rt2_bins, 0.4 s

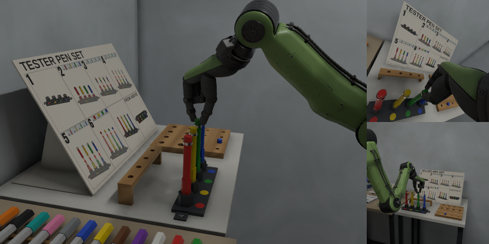R 457 -264 1004, 3 -2 -100, 91 -42 4, 3, tips 15 34 124, 16 59 126, 6 44 64, -10 42 57. Camera 269 366 1208, 31 -90 -31, -94 -34 3

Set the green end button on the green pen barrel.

0 128 128 128 128 128 128 227 128 123 128 127 134 128 128 128 130 128 128 129
